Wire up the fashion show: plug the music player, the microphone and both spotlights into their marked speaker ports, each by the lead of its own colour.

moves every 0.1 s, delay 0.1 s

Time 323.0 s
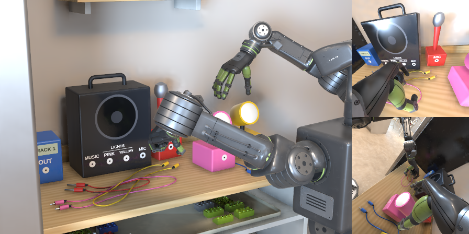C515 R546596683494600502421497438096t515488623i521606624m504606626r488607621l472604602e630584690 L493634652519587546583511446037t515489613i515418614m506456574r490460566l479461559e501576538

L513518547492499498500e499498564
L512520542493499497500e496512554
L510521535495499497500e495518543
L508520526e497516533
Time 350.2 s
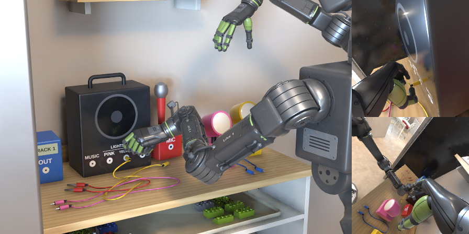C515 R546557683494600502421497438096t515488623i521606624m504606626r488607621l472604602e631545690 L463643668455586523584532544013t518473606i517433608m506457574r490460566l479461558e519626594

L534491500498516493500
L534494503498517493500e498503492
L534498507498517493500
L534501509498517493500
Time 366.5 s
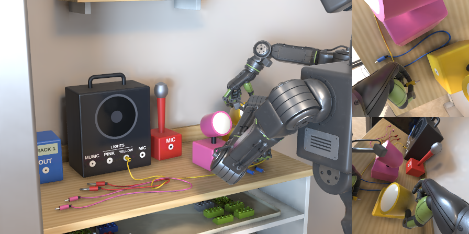C515 R556619727510600500402510485030t515515607i516577607m506544569r490541561l478540556e640573699 L574651692555557562549418532000t517464607i519445609m507455562r490457556l478458550e536630605

L491499514500497500500
Rr500500499 L491499514499497500500
Ri500497500 L490498514499497499500
L491498514500497500500
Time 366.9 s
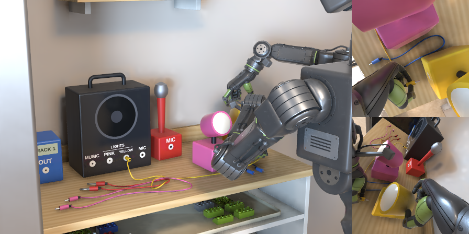C515 R556619727510599500402510485030t515515607i516577607m506544568r490541561l479540555e640573699 L571651697553557563547419534000t517464607i519445609m507455562r490457556l478458550e537628609

L493499510500498500500e499492507
L495499506
L496499504
L498499503501499500500e497494503
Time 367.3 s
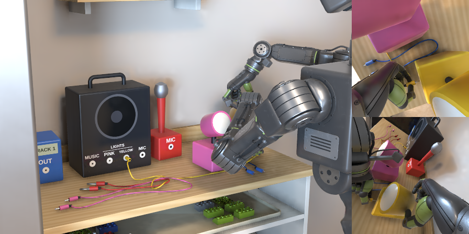C515 R556619727510600500402510485030t515515607i516577606m506544568r490541560l479540555e640573699 L568651703551557564546419536000t517464607i519445609m507455562r490457556l478458550e537625612

L499499503502498501500
L498499503502497502500
Lt504482489i504518488
Lt504479486i504520485
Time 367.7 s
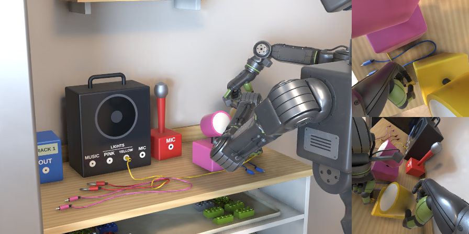C515 R556619728510600500402510485030t514516607i516577607m506544568r490541560l479540555e640573699 L567651704548557567546419536000t516464607i519445609m507455562r490457556l478458550e536623612

L499499500t505476484i505522483
Lt505474481i506524480
Lt505472479i506526478
L498498500500499500500
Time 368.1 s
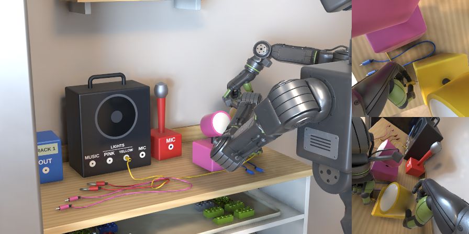C515 R556619728510600500401510486030t514516607i516577607m506544568r490541560l479540555e640573699 L567651705548557567546419536000t516464607i519445608m507455562r490457556l478458550e536623612

R500507495r500500501 L496498502501497500500t505476483i506523482m500499499r499499499
R501508495 L495498504500496500500t504480487i504520486m500499498r499499498l500500499
R501509494 L496497505498496499500t504481488i504519487m500499499r500499499e499491508
R501510494t504503500 L496497506497497498500t505478485i505521484m500500501e498487510
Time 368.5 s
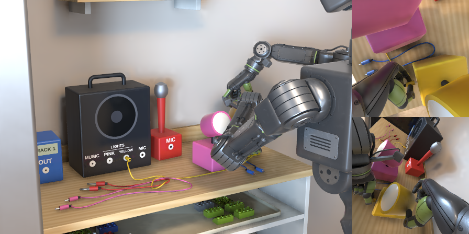C515 R555619728509600500401509486030t512517607i516579607m506544568r490541561l479541555e640573699 L566650706545557569545419538000t516464607i519444609m507454561r490456555l478458550e537623613

R502510493t504503500m500500501l500499501 L495496507497497498500t506476483i506524482r500500501l500500501e499487510
L495496506497497499500t506474480i506526479e500489508
R502510493 Lt507471478i507527477
L498498502501500500500
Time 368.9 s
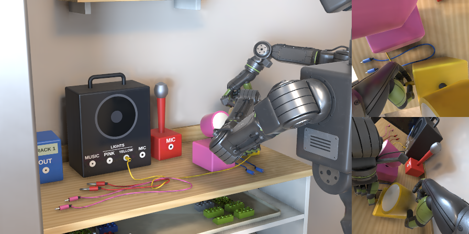C515 R555619728509600501401509486030t510517606i516580607m506544569r490541561l479540556e641573699 L565650708544559567541420544000t514463606i519444609m507454562r490456555l477458550e536619616

R501510494m500500499r500500499l500501499 L499498500503502501500i507528476
R501511495m500500498r500501498l500501498 L500499498504503502500
R501511495t506502500m500500497 L501500496504503502500
R501510495t505501500i500495500 L501499496503502501500e502507496
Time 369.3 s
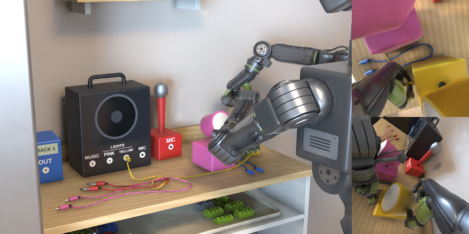C515 R555619728509600500401509486030t510517606i516580607m506544568r490542560l478540554e641573699 L564650708545558569544419539000t515463607i519444609m507454562r490456555l477458550e535619615

Rt505500501i500496501m500500501l501500500 Lt506475481i506526480
Rt505502500i501495500m500500501 Lt506476482i506525481
Rt505503500i501494500m500500499 L501499499t506474480i506527479
Rm500500499 Lt507472477i507528476
